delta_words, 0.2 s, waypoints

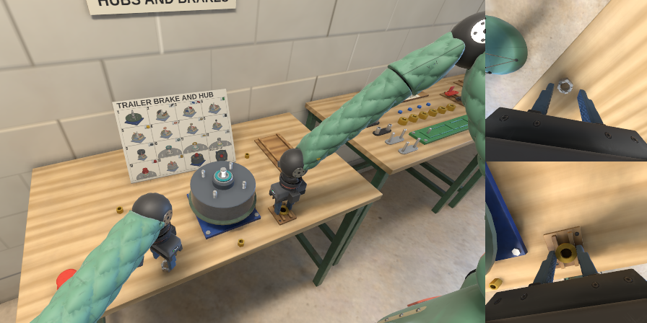R 185 727 599, 0 100 0, 90 0 44, 39. L -175 710 388, 0 100 0, -84 0 54, 46. Base. Camera 757, 4 66 75, 100 -6 0

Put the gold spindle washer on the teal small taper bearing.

R right 1 up 2 tipaway 0 close 10 L right 0 B500500500
